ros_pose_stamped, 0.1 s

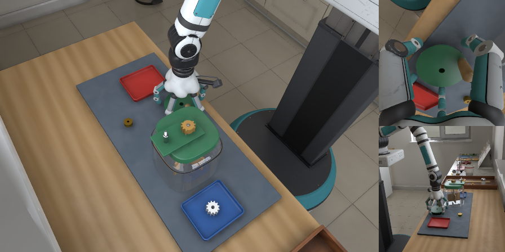R 523 -181 37, 0 0 -100, 98 -17 0, 124, tips 0 -70 147, 67 -22 147, 41 57 147, -41 57 147, -67 -22 147. Base. Camera 874 262 766, -37 -42 -83, -80 60 6
pose: {position: {x: 0.5234, y: -0.1810, z: 0.0374}, orientation: {x: -0.766, y: -0.643, z: 0.002, w: 0.001}}
gripper: {position: 0.1239}
thumb: {thumb_x: 0.0000, thumb_y: -0.0697, thumb_z: 0.1466}
index: {index_x: 0.0670, index_y: -0.0221, index_z: 0.1467}
middle: {middle_x: 0.0413, middle_y: 0.0566, middle_z: 0.1465}
ring: {ring_x: -0.0412, ring_y: 0.0567, ring_z: 0.1469}
little: {little_x: -0.0667, little_y: -0.0216, little_z: 0.1468}
base: {forward: 0.0000, left: 0.0000, turn_left: 0.000}

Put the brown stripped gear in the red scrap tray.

pose: {position: {x: 0.5237, y: -0.1818, z: 0.0454}, orientation: {x: -0.766, y: -0.643, z: 0.002, w: 0.001}}
gripper: {position: 0.1196}
thumb: {thumb_x: 0.0000, thumb_y: -0.0647, thumb_z: 0.1466}
index: {index_x: 0.0640, index_y: -0.0211, index_z: 0.1467}
middle: {middle_x: 0.0393, middle_y: 0.0536, middle_z: 0.1465}
ring: {ring_x: -0.0392, ring_y: 0.0547, ring_z: 0.1469}
little: {little_x: -0.0637, little_y: -0.0206, little_z: 0.1468}
